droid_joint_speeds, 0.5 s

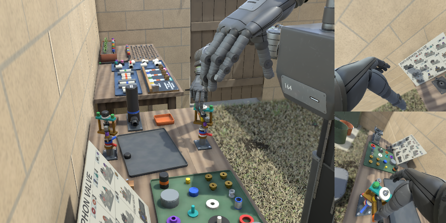R joints 93 114 -109 131 105 -51 -44, 294 -350 1043, -4 2 -100, 62 78 -1, 81, tips 13 -10 103, 20 88 104, 5 89 105, -8 33 56, -18 33 50. L joints 152 52 -130 84 108 -73 24, 542 339 1389, 0 0 -100, -100 0 0, 81, tips 13 10 103, 18 -89 104, 3 -90 105, -11 -90 102, -24 -88 86. Torso joints 836. Base. Camera 757 708 1522, -26 -88 -40, -96 29 -3

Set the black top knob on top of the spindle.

[0.03, -0.23, 0.21, 0.06, -0.72, 0.14, 1.56, 0.43, -0.001, 0.041, 0.001, 0.000, -0.049, 0.003, 0.000, -0.046, 0.000, 0.000, 0.000, 0.000, 0.000, 0.000, 0.000, -0.01, -0.01, 0.00, -0.01, 0.00, 0.00, -0.01, 0.00, 0.000, 0.000, 0.000, 0.000, 0.000, 0.000, 0.000, 0.000, 0.000, 0.000, 0.000, 0.000, 0.000, 0.000, 0.000, -0.001, 0.000, 0.000, 0.000]
